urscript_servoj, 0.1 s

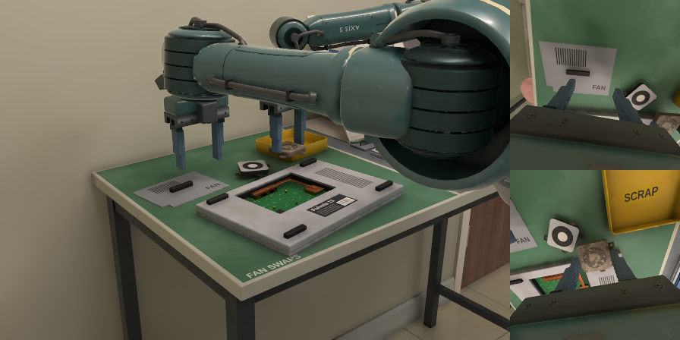R joints 92 21 -96 79 -87 85 -122, 522 -80 63, 0 1 -100, 0 -100 -1, 54. L joints 91 11 -97 52 94 -85 34, 597 84 58, 1 0 -100, -14 -99 0, 69. Torso joints 364. Base. Camera -198 721 425, 66 -65 -36, -71 -71 -2
servoj([1.5986, 0.3715, -1.6712, 1.3820, -1.5225, 1.4843, -2.1350]) # right
rq_move(129) # right
servoj([1.5797, 0.1876, -1.6851, 0.9140, 1.6437, -1.4830, 0.5869]) # left
rq_move(95) # left
set_torso([0.364])
set_base([0.000, 0.000, 0.0000])

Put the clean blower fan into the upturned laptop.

servoj([1.5935, 0.4089, -1.6684, 1.2758, -1.5232, 1.4897, -2.2775]) # right
rq_move(140) # right
servoj([1.5709, 0.1094, -1.6668, 0.8940, 1.6340, -1.4985, 0.4803]) # left
